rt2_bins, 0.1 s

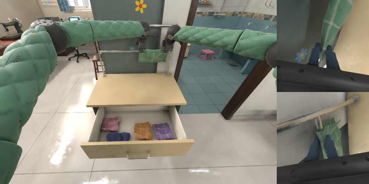R 1075 -220 1039, 66 3 -75, -75 -2 -66, 16. L 1070 -27 1040, 55 2 -83, -83 -2 -55, 16. Base. Head 0 39. Camera 155 -3 1360, 77 0 -64, 0 -100 0

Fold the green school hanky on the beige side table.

0 127 128 129 128 128 128 225 127 128 129 128 128 128 224 128 128 128 128 128
